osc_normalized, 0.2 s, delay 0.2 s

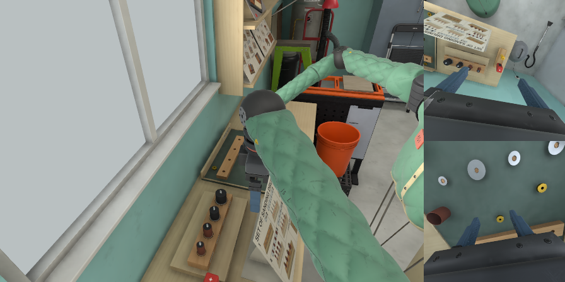R 687 -470 128, 0 0 -100, 13 99 0, 66. L 619 315 584, 0 0 -100, 0 100 0, 110. Base. Camera 581 770 1058, 25 -77 -59, -96 -26 -6

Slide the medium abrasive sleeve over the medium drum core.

[-0.051, -0.287, -0.064, -0.003, -0.004, -0.069, -0.19, -0.001, -0.003, 0.001, 0.000, 0.000, 0.000, -1.00, 0.000, 0.000, 0.000]
